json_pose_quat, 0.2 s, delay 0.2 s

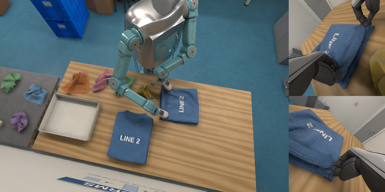R 472 -294 825, 0 0 -100, 83 56 0, 0, tips 13 48 121, 21 51 124, 3 54 124. L 315 -140 825, -18 -9 -98, -88 -42 20, 0, tips 17 -46 121, 22 -59 125, 3 -56 124. Base. Camera 626 -569 1982, -30 22 -93, 61 79 -1
{"right": {"position": [0.472, -0.294, 0.825], "rotation": [0.000, -0.471, -0.882, 0.002], "gripper": 0.000, "thumb": [0.013, 0.048, 0.121], "index": [0.021, 0.051, 0.124], "middle": [0.003, 0.054, 0.124]}, "left": {"position": [0.315, -0.140, 0.825], "rotation": [0.086, 0.842, -0.531, -0.051], "gripper": 0.000, "thumb": [0.017, -0.046, 0.121], "index": [0.022, -0.059, 0.125], "middle": [0.003, -0.056, 0.124]}, "base": [0.000, 0.000, 0.000]}

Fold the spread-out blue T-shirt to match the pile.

{"right": {"position": [0.472, -0.293, 0.825], "gripper": 0.005, "thumb": [0.015, 0.033, 0.124], "index": [0.021, 0.061, 0.125], "middle": [0.004, 0.061, 0.125]}, "left": {"position": [0.314, -0.140, 0.825], "rotation": [0.086, 0.842, -0.531, -0.052], "thumb": [0.017, -0.053, 0.118], "index": [0.020, -0.049, 0.121], "middle": [0.004, -0.054, 0.123]}}
